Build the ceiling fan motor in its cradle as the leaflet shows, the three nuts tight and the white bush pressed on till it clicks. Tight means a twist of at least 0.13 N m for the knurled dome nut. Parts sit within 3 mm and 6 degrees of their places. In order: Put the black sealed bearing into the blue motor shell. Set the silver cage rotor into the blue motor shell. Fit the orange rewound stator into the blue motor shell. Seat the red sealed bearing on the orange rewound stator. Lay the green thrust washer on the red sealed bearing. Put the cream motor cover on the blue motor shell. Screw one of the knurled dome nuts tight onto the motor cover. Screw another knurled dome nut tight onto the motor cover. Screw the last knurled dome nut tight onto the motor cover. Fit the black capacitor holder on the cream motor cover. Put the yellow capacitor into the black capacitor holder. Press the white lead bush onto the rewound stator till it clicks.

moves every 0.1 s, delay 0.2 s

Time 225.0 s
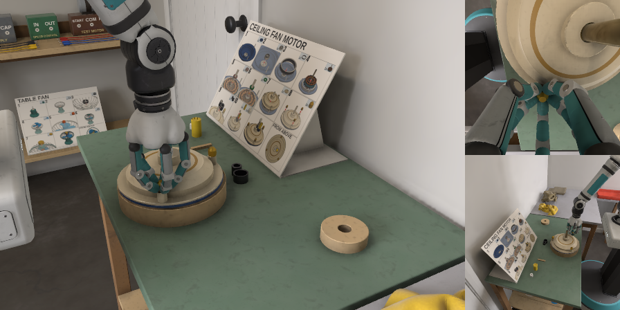C527 R467603427500600500583500445013t500485647i513495646m509512646r492512647l487496646e419457392

R500500499500553500500
R500499499500553500500
R500500499500553500500
R500500499500552500500
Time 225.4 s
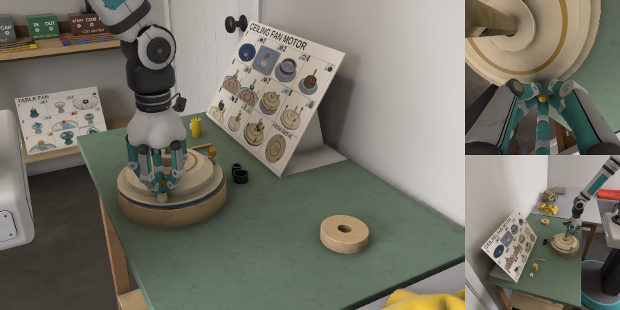C527 R467603427500600500519500402013t500485647i513495646m509512646r492512647l487496646e419457392

R500499499500552500500
R500500499500546500500
R500500499500526500500i490506494r504488493
R500499499500508500500
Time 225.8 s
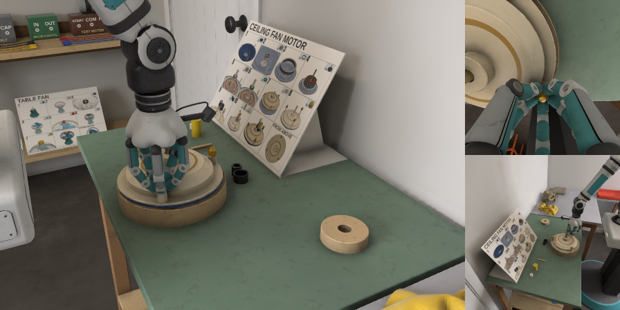C527 R467603427500600500444500417013t500485647i513495646m509512646r492512647l487496646e419457392

hold
Rm496492496r505489494l508504495
Rt500505498i494503497m497495498r503493497l505503498
R500497499t500501499i499501499m499499499r501498499l501501499
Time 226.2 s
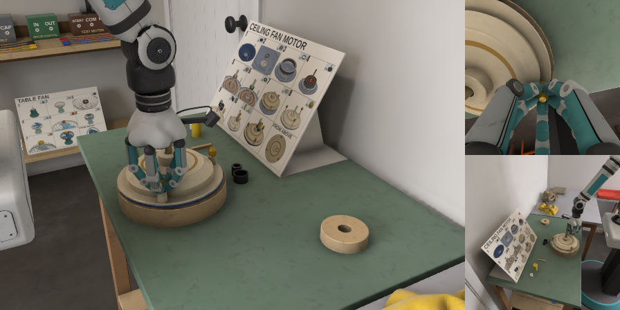C527 R467603427500600500433500426013t500486646i514496646m509512646r492511647l487495646e419457392

R500496499500494500500t500499500i501500500m500500499r500500499l499500500
R500497499500474499500r500500499
R500497499500456499500t500499500i501499500m501500500r500500499
R500498499500448500500t500499500m501501500r500501500l499500500
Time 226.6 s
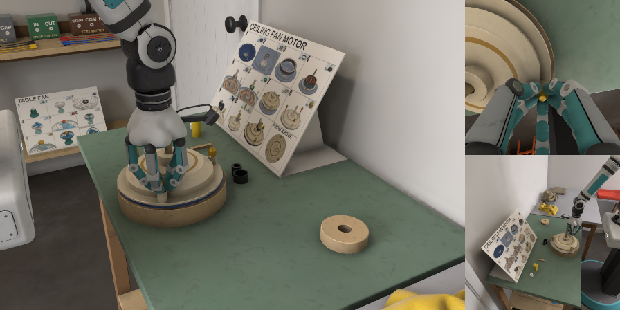C527 R467602427500600500440500420015t500484647i515496647m509513647r491512647l485495647e419457392

R500499499500447501500t500496500i503498499m502503500r498503500l497499499
R500500499500448500500m502503500
R500500499501448500500i503499500m501502500r498503500
R499499499500447500500m501501500r499502500
